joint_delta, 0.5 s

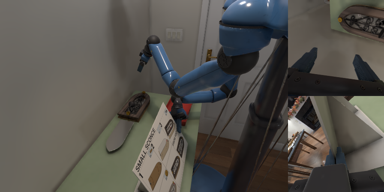R joints -25 -14 105 71 -80 -54, 263 100 111, -25 91 -32, 86 5 -50, 7. L joints -41 42 88 -3 -95 39, 587 -215 331, 47 -34 -82, 10 94 -33, 94. Torso joints 735. Base. Camera 145 800 766, 34 -78 -53, -92 -38 -4

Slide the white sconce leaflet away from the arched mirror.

R356563444482631558493 L500500500501500500500 B500500500
